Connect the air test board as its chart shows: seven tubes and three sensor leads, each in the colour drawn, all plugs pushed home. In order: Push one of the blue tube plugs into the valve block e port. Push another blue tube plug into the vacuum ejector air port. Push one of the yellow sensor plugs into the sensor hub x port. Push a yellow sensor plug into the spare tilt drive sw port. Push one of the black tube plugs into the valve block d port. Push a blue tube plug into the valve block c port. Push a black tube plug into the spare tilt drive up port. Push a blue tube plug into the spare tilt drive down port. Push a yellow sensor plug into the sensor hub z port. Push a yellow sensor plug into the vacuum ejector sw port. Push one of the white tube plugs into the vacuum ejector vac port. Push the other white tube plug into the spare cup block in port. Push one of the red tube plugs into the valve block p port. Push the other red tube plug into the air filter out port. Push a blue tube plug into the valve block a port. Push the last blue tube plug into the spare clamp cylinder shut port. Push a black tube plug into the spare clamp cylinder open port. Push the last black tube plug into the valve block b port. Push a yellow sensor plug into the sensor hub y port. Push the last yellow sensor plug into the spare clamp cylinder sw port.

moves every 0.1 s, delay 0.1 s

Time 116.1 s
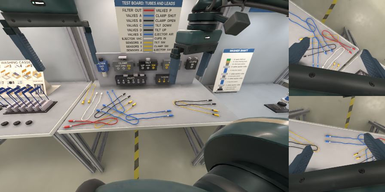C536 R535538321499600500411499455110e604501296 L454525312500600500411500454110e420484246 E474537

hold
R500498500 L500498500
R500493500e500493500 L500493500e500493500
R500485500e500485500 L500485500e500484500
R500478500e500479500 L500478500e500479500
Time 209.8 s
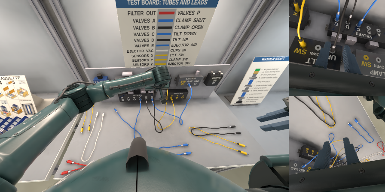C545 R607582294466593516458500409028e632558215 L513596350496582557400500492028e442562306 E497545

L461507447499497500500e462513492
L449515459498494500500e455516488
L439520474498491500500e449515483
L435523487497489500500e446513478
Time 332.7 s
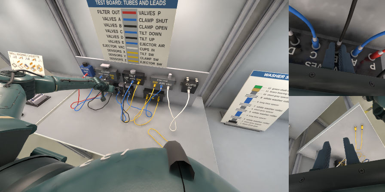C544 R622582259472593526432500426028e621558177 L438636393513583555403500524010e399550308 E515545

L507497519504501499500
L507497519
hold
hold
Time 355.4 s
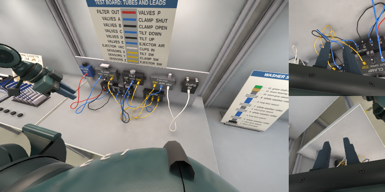C545 R622582259472593525432500426028e621558176 L419580321535592516460499591028e372554247 E515545

L480504468499518501500
L486505482499510501500
L492504493
hold
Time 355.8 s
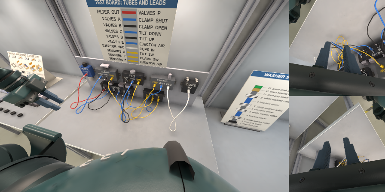C545 R622582258472593525432500426028e621558176 L413581312537593509476500597028e373557240 E515545

hold
hold
hold
hold
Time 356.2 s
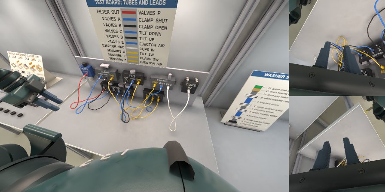C545 R622582258472593525432500426028e621558176 L413582312536593509476500597028e373557240 E515545

hold
hold
hold
hold
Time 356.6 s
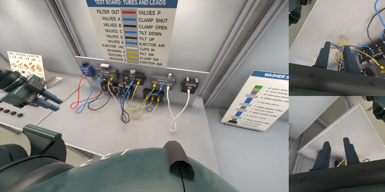C545 R622582258472593525432500426028e621558176 L413582312536593509476500597028e373557240 E515545

done
